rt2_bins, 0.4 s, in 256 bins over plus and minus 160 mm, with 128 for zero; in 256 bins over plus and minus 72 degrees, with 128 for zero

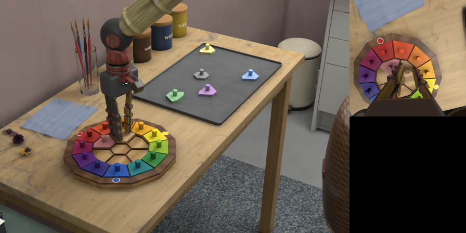R 750 37 896, 1 0 -100, -57 -82 0, 27. Base. Camera 339 1233 1721, 18 -83 -53, -98 -21 0

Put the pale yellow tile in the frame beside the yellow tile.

0 128 128 131 128 128 128 203 128 128 128
